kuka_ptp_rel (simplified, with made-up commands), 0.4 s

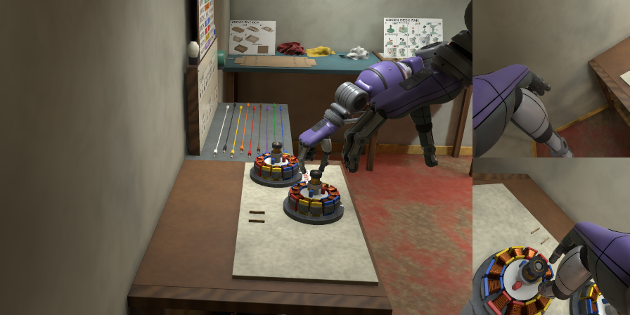R joints 35 77 -46 108 59 -40 21, 425 -342 133, 0 0 -100, 97 25 0, 22, tips 15 21 124, 15 73 125, 6 44 74, -10 41 66. L joints 88 65 -50 124 71 -96 51, 420 242 415, 0 0 -100, -100 0 0, 96, tips 15 12 123, 21 -106 124, 4 -106 125, -13 -107 122. Torso joints 530. Base. Camera 645 870 684, 0 -92 -39, -100 0 1

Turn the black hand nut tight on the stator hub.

R: PTP_REL {A1 0.54, A2 -3.28, A3 0.46, A4 2.43, A5 -5.30, A6 -4.07, A7 4.68}
R: GRIP(22.1)
L: PTP_REL {A1 -0.12, A2 0.33, A3 0.11, A4 0.06, A5 0.14, A6 0.22, A7 -0.14}
